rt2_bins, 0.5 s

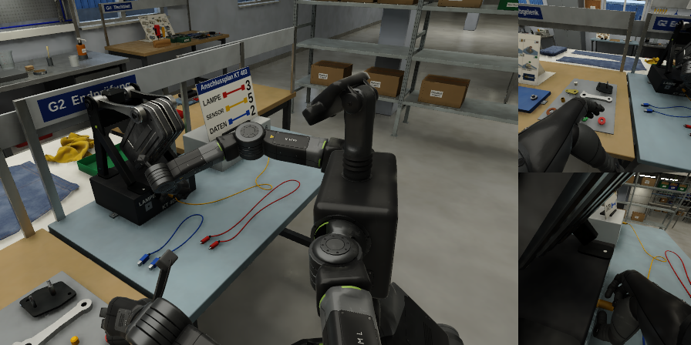R 647 -160 45, 44 -16 -88, -34 -94 0, 13, tips 17 26 107, 17 65 107, 6 43 68, -10 42 59, -22 40 53. L 380 371 170, 11 -63 -76, -98 -17 0, 96, tips 15 12 123, 21 -106 124, 4 -106 125, -13 -107 122, -28 -104 102. Base. Camera 20 753 757, 27 -82 -50, -95 -31 0

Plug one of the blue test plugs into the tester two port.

0 100 143 151 129 122 170 227 128 130 128 128 127 128 128 129 130 128 128 130 128 128 131 128 128 128 128 128 128 0 128 128 128 128 128 128 128 128 128 128 128 128 128 128 128 128 128 128
